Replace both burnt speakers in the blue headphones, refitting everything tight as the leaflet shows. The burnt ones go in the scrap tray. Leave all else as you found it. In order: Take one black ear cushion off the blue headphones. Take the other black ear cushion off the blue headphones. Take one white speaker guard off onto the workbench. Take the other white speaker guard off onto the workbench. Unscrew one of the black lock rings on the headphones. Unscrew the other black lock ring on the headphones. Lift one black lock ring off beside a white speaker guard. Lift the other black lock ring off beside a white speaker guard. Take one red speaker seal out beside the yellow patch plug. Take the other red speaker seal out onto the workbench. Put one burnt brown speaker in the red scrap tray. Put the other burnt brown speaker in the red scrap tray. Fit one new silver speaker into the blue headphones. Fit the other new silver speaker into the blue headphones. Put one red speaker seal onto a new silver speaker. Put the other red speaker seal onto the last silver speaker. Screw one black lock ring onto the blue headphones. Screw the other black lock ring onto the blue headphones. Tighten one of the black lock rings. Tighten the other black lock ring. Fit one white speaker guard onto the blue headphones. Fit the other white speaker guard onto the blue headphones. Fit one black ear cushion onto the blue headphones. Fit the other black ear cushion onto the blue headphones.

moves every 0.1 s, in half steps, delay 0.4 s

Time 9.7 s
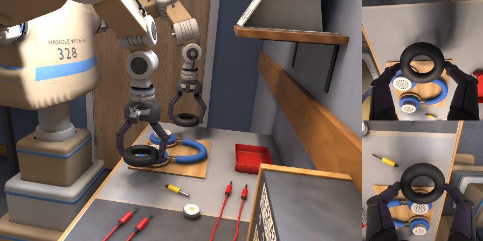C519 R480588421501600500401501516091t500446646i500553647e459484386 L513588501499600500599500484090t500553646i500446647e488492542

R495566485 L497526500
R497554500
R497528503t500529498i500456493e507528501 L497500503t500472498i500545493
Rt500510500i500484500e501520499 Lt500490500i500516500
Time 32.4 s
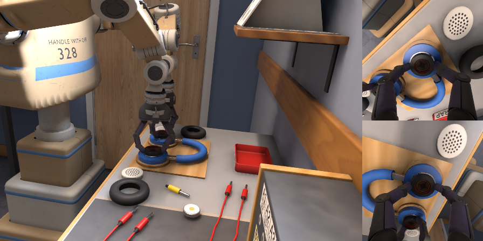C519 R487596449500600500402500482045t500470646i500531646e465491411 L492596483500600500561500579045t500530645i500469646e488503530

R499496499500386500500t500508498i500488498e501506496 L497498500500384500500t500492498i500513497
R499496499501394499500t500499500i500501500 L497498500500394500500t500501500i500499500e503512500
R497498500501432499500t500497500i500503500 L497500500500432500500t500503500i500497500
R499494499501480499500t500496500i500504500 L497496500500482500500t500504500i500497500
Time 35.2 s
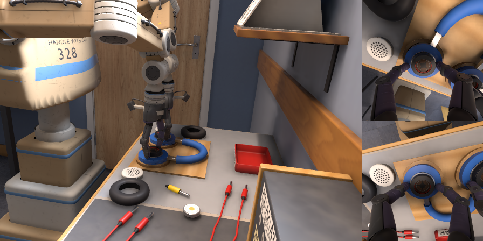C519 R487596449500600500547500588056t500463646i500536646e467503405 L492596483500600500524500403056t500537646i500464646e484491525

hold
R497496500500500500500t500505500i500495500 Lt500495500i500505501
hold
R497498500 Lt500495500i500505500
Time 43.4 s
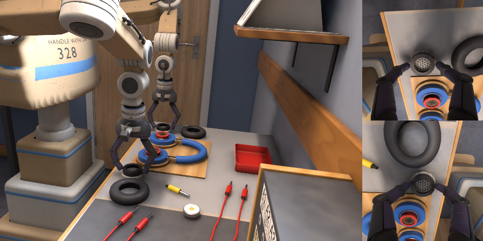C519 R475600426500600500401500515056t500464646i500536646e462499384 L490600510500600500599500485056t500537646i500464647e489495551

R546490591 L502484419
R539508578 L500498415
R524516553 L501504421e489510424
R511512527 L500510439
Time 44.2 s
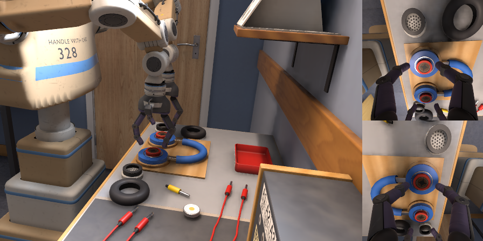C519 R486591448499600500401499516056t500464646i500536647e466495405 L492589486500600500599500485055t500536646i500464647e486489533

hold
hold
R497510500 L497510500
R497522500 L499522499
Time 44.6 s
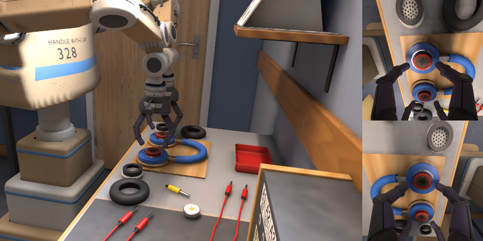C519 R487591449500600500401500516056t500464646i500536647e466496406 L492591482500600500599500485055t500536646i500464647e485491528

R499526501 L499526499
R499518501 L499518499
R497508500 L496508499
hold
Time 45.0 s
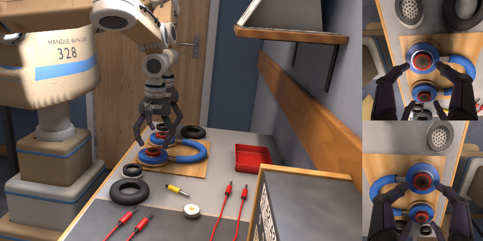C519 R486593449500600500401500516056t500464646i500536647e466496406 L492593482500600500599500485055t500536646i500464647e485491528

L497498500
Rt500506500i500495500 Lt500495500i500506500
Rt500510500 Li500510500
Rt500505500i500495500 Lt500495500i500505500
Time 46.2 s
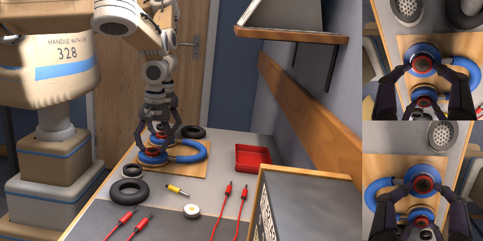C519 R487596449500600500401500516043t500471646i500530647e467499406 L492596482500600500599500485043t500529646i500470647e486495527

hold
L499496501
R499494501 L499494501
R499492501 L497492500
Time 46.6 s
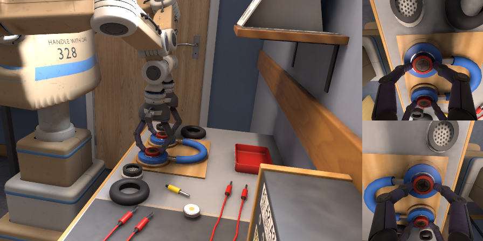C519 R487596449500600500401500516042t500472646i500530647e467499406 L492596482500600500599500485042t500530646i500471646e486495527

R497490500 L497490500
R497484500 L497484500
R500478494 L499478507
R512474473 L504474534
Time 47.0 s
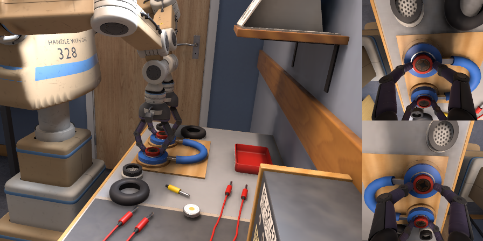C519 R487596449500600500401500516041t500472646i500530647e467499406 L492596482500600500599500485042t500530646i500471646e486495527

R524474446 L512474566
R536482424e490480455 L517482590
R541492413 L520490604
R541508415 L520496604
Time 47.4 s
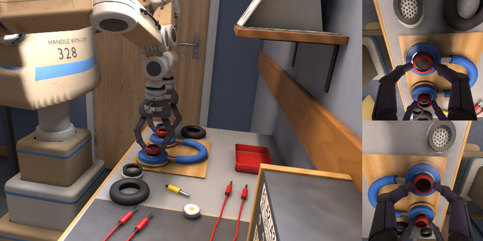C519 R487593448500600500401500516041t500472646i500530647e466497406 L492593483500600500599500484042t500530646i500472646e485493528

R537524423 L521500606e497492588
R523548450 L520510604e495508586
R507564481 L515524592e497528579
R497552497 L509550558
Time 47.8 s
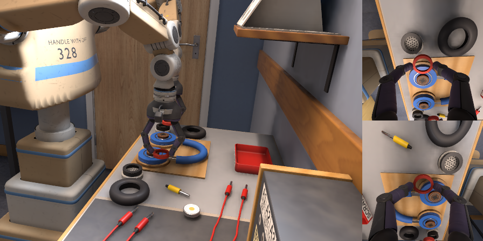C519 R495590432500600500401500516041t500472646i500530647e465494397 L496590502500600499599500485042t500530646i500472646e487489544

R496528502 L501566523e512560508
L499550501e510550495
R499500499t500503500i500495499 L499526499i500503499e506534500
Rt500501500i500498500 L497508497t500499500i500501500e503518500
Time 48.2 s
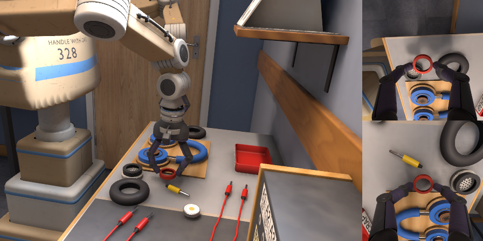C519 R499601423499600500401499516041t500472646i500530647e465500393 L500594522500600499599500485042t500530646i500472646e487490563

Rt500499500i500501500 Lt500501500i500499500
Rt500497500i500504500 Lt500504500i500497500
Rt500496500i500505500 Lt500505500i500495500
Li500496500
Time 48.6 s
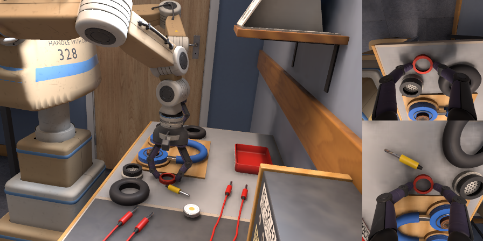C519 R500603424500600500401500516042t500472646i500530647e465503393 L500603523500600500599500484042t500530646i500471646e488500564

Rt500496500i500501500 L497496500500502500500t500502500
hold
Lt500499500
hold
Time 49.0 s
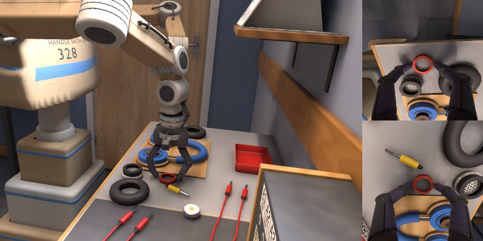C519 R499603424500600500401500516049t500469646i500534647e465503393 L500603523500600500599500485050t500534646i500468647e488500564

hold
R497488500 L497488500
R497476500 L497476500
R496460499 L499460499
R496448499 L499448499
R497448500 L497448500
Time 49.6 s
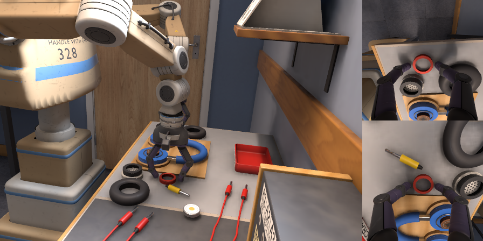C519 R499603424500600500401500516052t500466646i500534647e465503393 L500603523500600500599500484052t500534646i500466647e488500564

R499460499 L497460500
R499476499 L500476500
hold
hold
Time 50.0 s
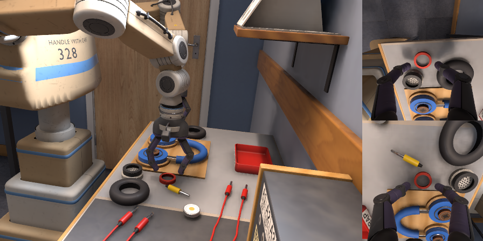C519 R499596424500600500401500516052t500465646i500534647e464498392 L500596523500600500599500484051t500534646i500466647e487496566

R497498500
hold
hold
Rt500498500i500502500
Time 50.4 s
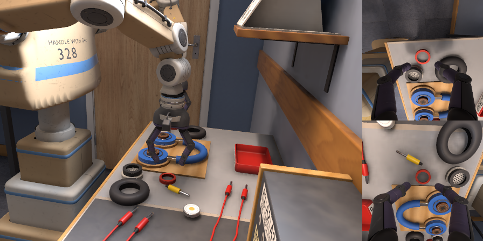C519 R499591423500600500401500516052t500465646i500534647e463494391 L500591523500600500599500484051t500534646i500466647e486493567

Rt500488503i500511502
Rt500476503i500525502
Rt500466500i500534500
Rt500475498i500529498
Rt500484497
Rt500492498i500507498
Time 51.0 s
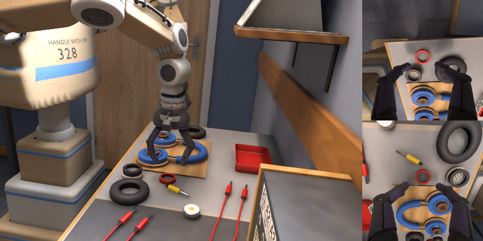C519 R499591424500600500401500516065t500458648i500540648e463494391 L500591523500600500599500484051t500534646i500466647e486493567

hold
Rt500499499
R496494504494480500500t500513500i500489500
R492490512484444499500i500488500
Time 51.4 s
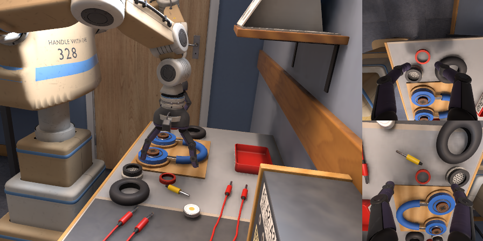C519 R499591424500600500401500516126t500428647i500573647e463494391 L500591523500600500599500484051t500534646i500466647e486493567

R487486523476418496500t500512500i500489500
R480488533473406494500t500507499i500490499
R476490540474404489500t500506500i500489500e498464567
R472494545477406487500t500505500i500489500
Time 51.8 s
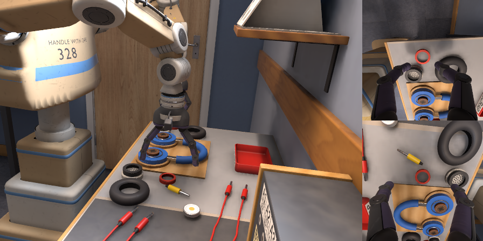C519 R499591424500600497400500506119t500432647i500568647e464494393 L500591523500600500599500484051t500534646i500466647e486493567

R470496546480408484500t500506500i500488500
R467500546484408479500t500507500i500489496e499498527
R469500545487408476500t500508500i500489492e502504510
R470502543491406475500t500508500i500487485e500502506
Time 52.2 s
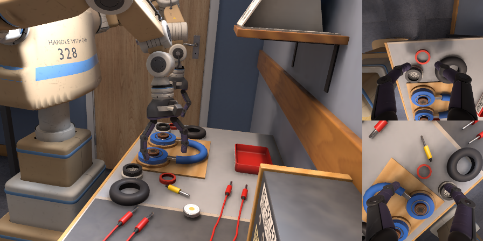C519 R496589431513598483418501443095t500443646i500554647e464488405 L500591523500600500599500484051t500534646i500466647e486493567

R473504540496406475500t500508497i500489487
R476506535502406474500t500508494i500496494
R481508523506414476500t500508491i500498497e508550392
R488510510508424480500t500510488e496568347
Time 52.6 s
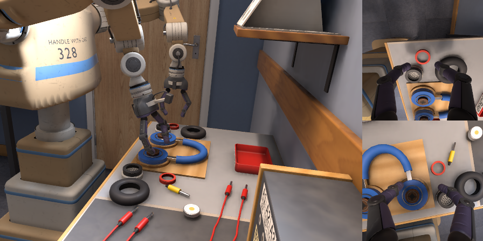C519 R491589441538592488471500404071t500451646i500539641e463485412 L500591523500600500599500484051t500534646i500466647e486493567

R493510502509432481500t500508495i500498499e475578331
R497506497508454486500t500497502i500500499e468554376
R500500497505478491500t500499500
Rt500502494
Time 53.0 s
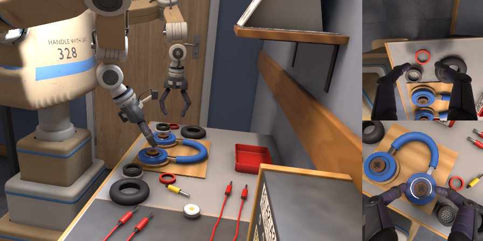C519 R486591448551584519535500406052t500462639i500531632e464488404 L500591523500600500599500484051t500534646i500466647e486493567

Rt500505494i500499500
Rt500501499i500496499 L497498500
Rt500500499i500500501
Rt500500499i500498500
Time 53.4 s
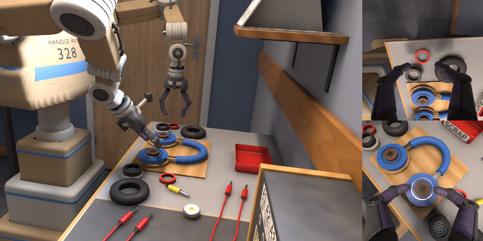C519 R486592449550579536559499419049t500465636i500530630e461498381 L500591523500600500599500484051t500534646i500466647e486492567

Rt500501498i500502500
Rt500501499
R500506500i500502500e500518492
R501518501e495540485
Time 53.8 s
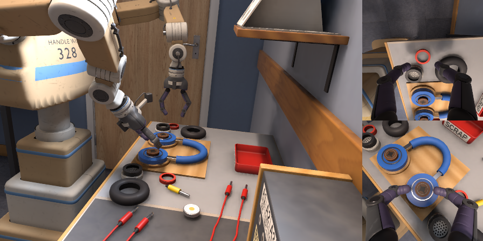C519 R486592449550579536559500419045t500468631i500529630e460499380 L500591523500600500599500484051t500534646i500466647e486493567

R501530501e497552483
R500536500
R499528499
hold
R497500500
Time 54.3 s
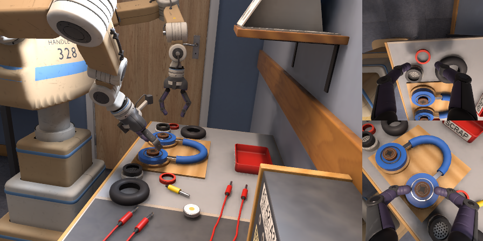C519 R487594449550579536559500419045t500469630i500530630e460503379 L500591523500600500599500484051t500534646i500466647e486493567

Rt500504500i500498500
Rt500507500i500488500
hold
Ri500495500
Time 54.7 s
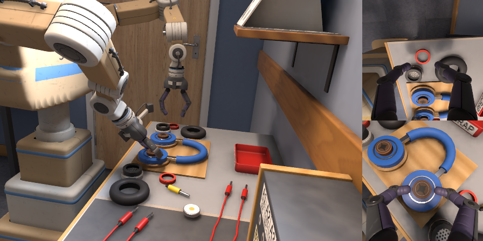C519 R487599449550579536559500419045t500469630i500530630e460509377 L500591523500600500599500484051t500534646i500466647e486493567

Rt500499500
Rt500501499i500497498
Rt500502499i500495498
Rt500503499i500494498
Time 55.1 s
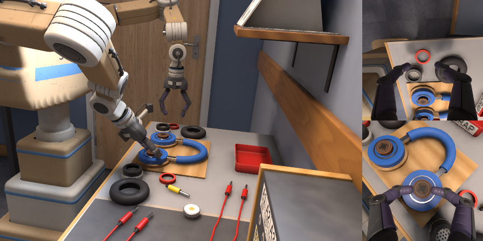C519 R487599449550579536559500419033t500474630i500523631e459510377 L500591523500600500599500484051t500534646i500466647e486493567

hold
Rt500504499
Ri500493498
hold
R499488501
R499472501
R499462501t500503499i500495498
R497462500t500502499i500497499
R497474500
R500488500
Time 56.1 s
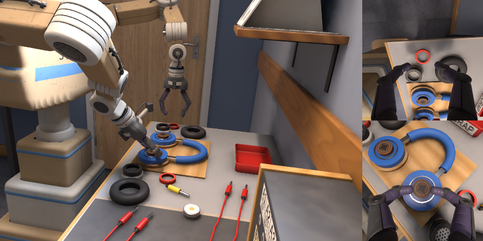C519 R487598449550579536559500419032t500474630i500523631e460509377 L500591523500600500599500484051t500534646i500466647e486493567

hold
hold
hold
B500500502
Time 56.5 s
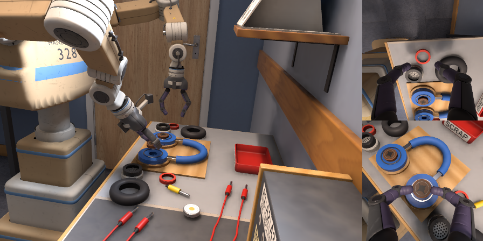C519 R487592449550579536559500419032t500474630i500523631e459503377 L500591523500600500599500484051t500534646i500466647e486493567

B500500511
B500500525
B500499540
B499499554
B499499565
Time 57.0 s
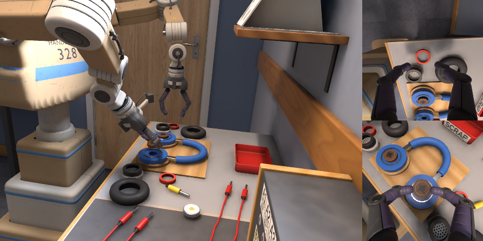C519 R487592449550579536559500419032t500474630i500523631e460503378 L500591523500600500599500484051t500534646i500466647e486493567

B499499570
B499499574
B499500574
B499500567
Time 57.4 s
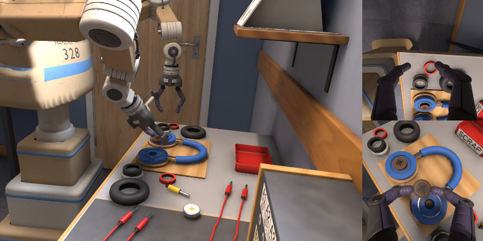C519 R490592460545579542569500427032t500474630i500523631e470503385 L493591535500600500600500497051t500534646i500466647e476493575

B499499558
B499499546
B500500531
B500500515
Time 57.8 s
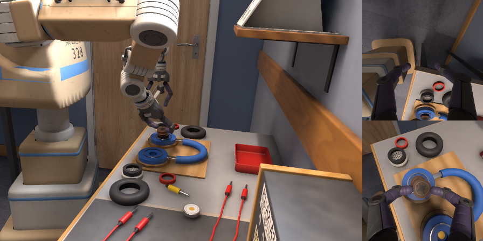C519 R492592480535579551582500443032t500474630i500523631e488503401 L480591554500600500598500518051t500534646i500466647e454493589

hold
hold
hold
hold
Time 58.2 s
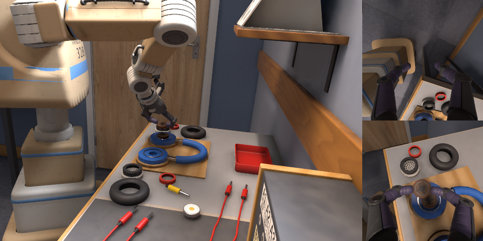C519 R491592491529579554588500453032t500474630i500523631e498503414 L470591562500600500596500529051t500534646i500466647e439493596

hold
R499494499
R503492497500502500500
R521492490500516500500
R542496479500530500500e500510492
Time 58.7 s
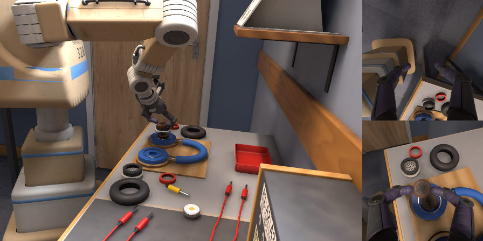C519 R491592491529579555589500454032t500474630i500523631e498503414 L470591562500600500596500529051t500534646i500466647e438493596

R566496468500536500500
R579498460500538500500
R588496456500540500500
R591498456500540500500
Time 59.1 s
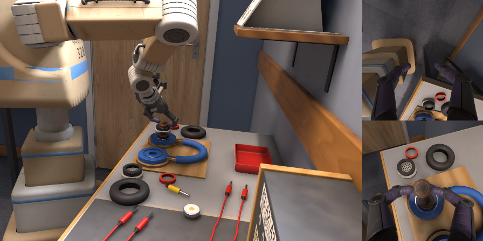C519 R494591489533579552585500447032t500474630i500523631e498502414 L470591562500600500596500529051t500534646i500466647e438493596

R589498458499538499500
R589498458499538499500
R591496456499538499500t500503499i500496498
R589496458501538499500i500495498
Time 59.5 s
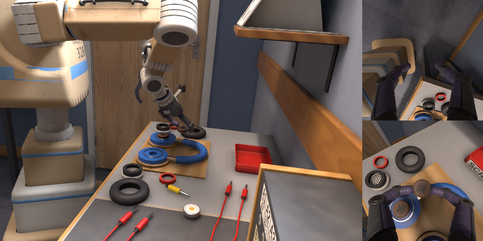C519 R512591481545579542567501426032t500474630i500523631e498502410 L470591562500600500596500529051t500534646i500466647e438493596

R588496459501538499500t500504499i500494498
R589496458499538499500t500504498
R588496459499538499500
R588496459499538499500t500505498i500493497
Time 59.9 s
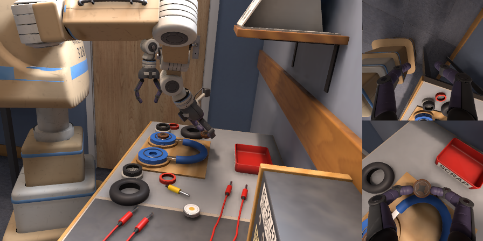C519 R531592472555579528545500411032t500474630i500523631e498502407 L470591562500600500596500529051t500534646i500466647e438493596

R588496459500540500500
R585498462501540499500
R571504468500538497500
R549508477499534499500
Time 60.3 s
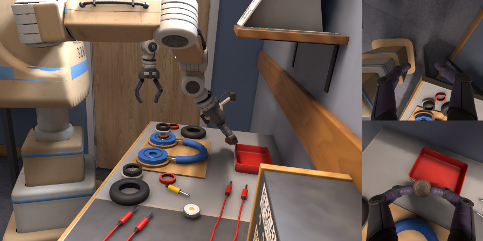C519 R551592463560579512519500402032t500474630i500523631e498504409 L470591562500600500596500529051t500534646i500466647e438493596

R524504489499522499500
R506498497
Rt500504499
Rt500503499i500495498
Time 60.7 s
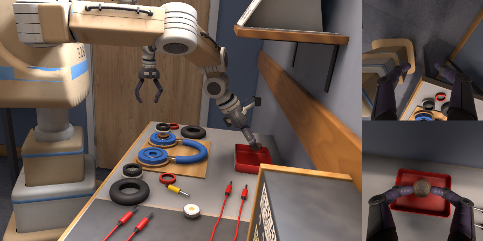C519 R567593455561579495492500400032t500474630i500523631e498508417 L470591562500600500596500529051t500534646i500466647e438493596

Ri500496498
hold
hold
hold
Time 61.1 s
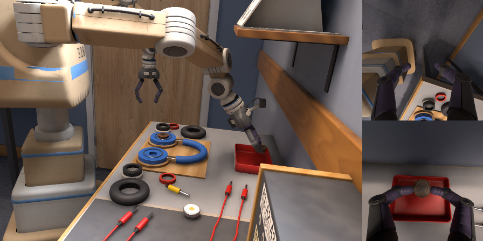C519 R569593454561579491485500401032t500474630i500523631e498510422 L470591562500600500596500529051t500534646i500466647e438493596

hold
R496496499
hold
R496496499
R497496500500502500500
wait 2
R499506501
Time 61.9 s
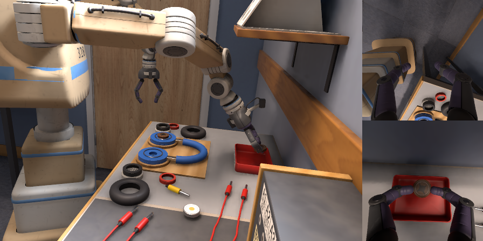C519 R569593454561579491485500401032t500474630i500523631e498510422 L470591562500600500596500529051t500534646i500466647e438493596

R500518503
R500536503
R499548501
R496538499
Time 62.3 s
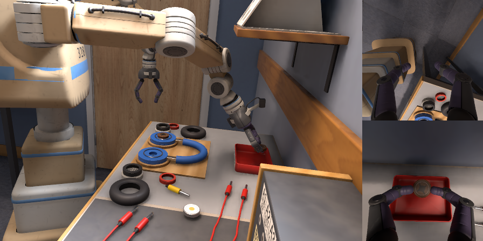C519 R569593454561579490484500401032t500474630i500523631e498510423 L470591562500600500596500529051t500534646i500466647e438493596

R497522497t500502499i500497499
Rt500501500i500499500
R496502499t500499500i500501500
Rt500497500i500503500
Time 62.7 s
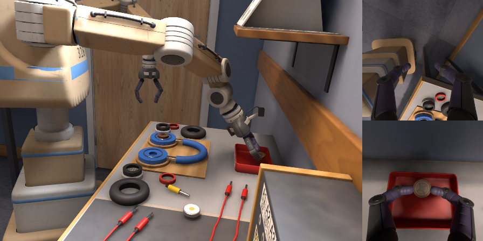C519 R570602455560579490484500401032t500474630i500523631e497516426 L470591562500600500596500529051t500534646i500466647e438493596

Rt500494500i500506500
Ri500507500
Rt500498500i500504500
Rt500501500
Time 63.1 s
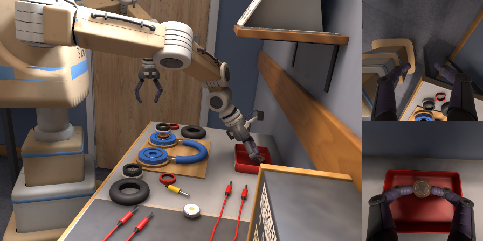C519 R570603455561579490484500401033t500474630i500523631e497518426 L470591562500600500596500529051t500534646i500466647e438493596

hold
hold
R497458497t500499500i500501500
R492422500500498500500t500499500
R463418510500486500500
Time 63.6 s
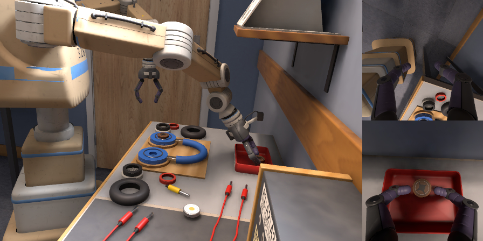C519 R570604455561579490484500401044t500469630i500530631e497518426 L470591562500600500596500529051t500534646i500466647e438493596

R431442520500476500500
R406466527500470500500e503456456
R398486530500468500500
R395496533499468501500
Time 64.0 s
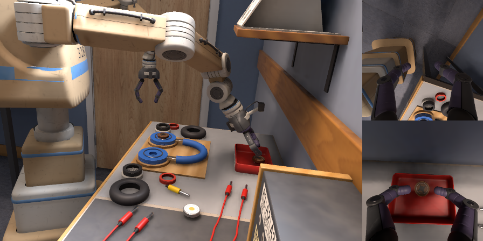C519 R569594456561579492486500401045t500469630i500530631e498513424 L470591562500600500596500529051t500534646i500466647e438493596

R396498534499470501500
R393498534500468503500
R395498533501468501500
R395498533500468500500
